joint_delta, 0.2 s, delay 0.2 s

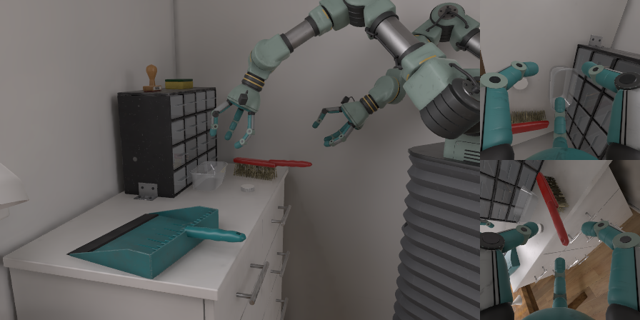R joints 131 -3 -132 117 35 -36 -46, 494 150 155, 54 58 -62, -41 -46 -79, 68, tips 0 -42 146, 36 21 146, -36 21 146. L joints 135 -5 134 99 29 36 18, 504 501 180, 19 40 -90, 4 91 41, 68, tips 0 42 147, 36 -21 146, -36 -21 147. Torso joints 318. Camera -403 982 357, 84 -49 -23, -50 -87 0

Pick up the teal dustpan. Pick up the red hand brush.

R482452510450517490512501t500500500i500500500m500501500 L632644543663482158376501t500500500i500500500m499500500
